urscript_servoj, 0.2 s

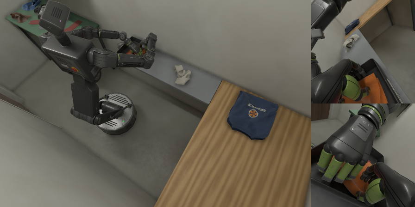R joints 51 46 -58 72 98 -65 -65, 520 -254 48, 0 0 -100, 24 97 0, 32, tips 15 23 125, 21 70 125, 4 70 125, -13 71 122, -28 73 110. L joints 66 -8 -90 58 95 -45 -43, 419 -225 50, 0 -9 -100, 14 99 -9, 28, tips 15 -25 125, 21 -68 126, 4 -69 126, -13 -69 122, -28 -71 109. Torso joints 444. Base. Camera -444 -830 1170, 38 20 -90, 38 -92 -4
servoj([0.8891, 0.8086, -1.0040, 1.2604, 1.7056, -1.1415, -1.1413]) # right
rq_move(170) # right
set_thumb([0.015, 0.023, 0.125]) # right
set_index([0.021, 0.070, 0.125]) # right
set_middle([0.004, 0.070, 0.125]) # right
set_ring([-0.013, 0.071, 0.122]) # right
set_little([-0.028, 0.073, 0.110]) # right
servoj([1.1432, -0.1390, -1.5728, 1.0200, 1.6533, -0.7884, -0.7548]) # left
rq_move(181) # left
set_thumb([0.015, -0.025, 0.125]) # left
set_index([0.021, -0.068, 0.126]) # left
set_middle([0.004, -0.069, 0.126]) # left
set_ring([-0.013, -0.069, 0.122]) # left
set_little([-0.028, -0.071, 0.109]) # left
set_torso([0.444])
set_base([0.000, 0.000, 0.0000])

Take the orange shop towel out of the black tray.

servoj([0.8859, 0.8127, -1.0016, 1.2601, 1.7088, -1.1418, -1.1453]) # right
rq_move(194) # right
set_thumb([0.015, 0.029, 0.125]) # right
set_index([0.021, 0.065, 0.125]) # right
set_middle([0.004, 0.065, 0.125]) # right
set_ring([-0.013, 0.066, 0.122]) # right
set_little([-0.028, 0.069, 0.110]) # right
rq_move(210) # left
set_thumb([0.015, -0.031, 0.125]) # left
set_index([0.021, -0.062, 0.126]) # left
set_middle([0.004, -0.063, 0.126]) # left
set_ring([-0.013, -0.064, 0.122]) # left
set_little([-0.028, -0.066, 0.109]) # left
set_base([0.000, 0.000, 0.0001])
